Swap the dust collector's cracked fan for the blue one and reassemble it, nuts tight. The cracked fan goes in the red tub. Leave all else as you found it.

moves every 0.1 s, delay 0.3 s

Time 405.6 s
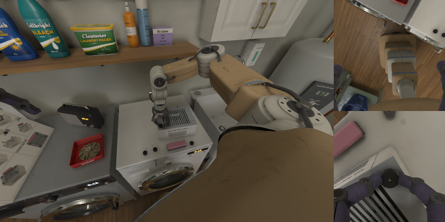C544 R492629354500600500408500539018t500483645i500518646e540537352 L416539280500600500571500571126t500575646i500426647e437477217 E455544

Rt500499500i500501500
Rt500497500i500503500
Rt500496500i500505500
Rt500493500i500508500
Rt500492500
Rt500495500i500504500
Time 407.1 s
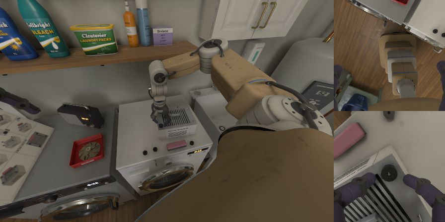C544 R492622353500600500406500535037t500473646i500527646e541532352 L416539280500600500571500571126t500575646i500426647e437477217 E455544

R482501477500448500500
R482505476500448500500e474496493
R482509476500449500500e474502493
R481513475500448500500e474507493
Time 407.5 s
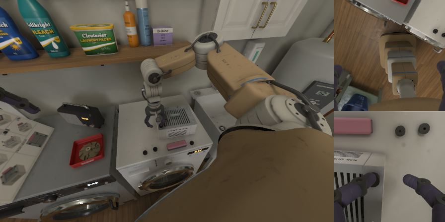C544 R485620346500600500405500468037t500473646i500527646e535527350 L416539280500600500571500571126t500575646i500426647e438477217 E455544

R481520474500448501500e471510490
R481526474500448501500
R482534476501453501500
R483540478501460501500
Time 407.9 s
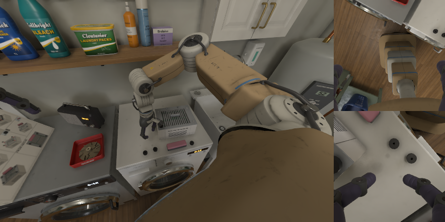C544 R477626336500600499456500410037t500473646i500527646e524528347 L416539280500600500571500571126t500575646i500426647e438477218 E455544

R488536483500473500500
R493527489500484500500
R498514494500493501500
hold
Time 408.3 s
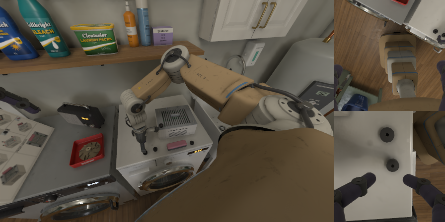C544 R470641326500600500519500402037t500473646i500527646e511536342 L416539280500600500571500571126t500575646i500426647e438477218 E455544

hold
hold
R501509501501500500500
R503519502e501520499
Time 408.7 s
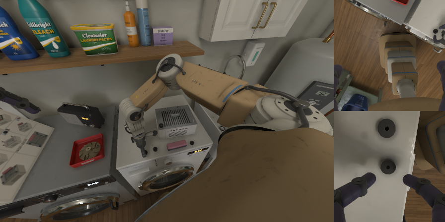C544 R469647324500600499528499404037t500473646i500527646e507541339 L416539280500600500571500571126t500575646i500426647e438477218 E455544

R502520501
R501516500
R501509499
hold
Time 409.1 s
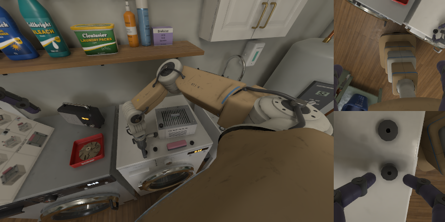C544 R469652325500600500528500404037t500473646i500527646e507545339 L416539280500600500571500571126t500575646i500426647e438477218 E455544

hold
hold
Rt500504500i500495500
hold
Rt500504500
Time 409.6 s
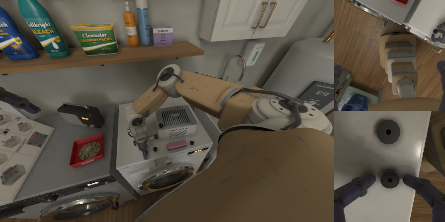C544 R469656325500600500528500404037t500473646i500527646e507549338 L416539280500600500571500571126t500575646i500426647e438477218 E455544

Rt500504500i500495500
Rt500504500i500495500
Rt500504500
Rt500501500i500497499
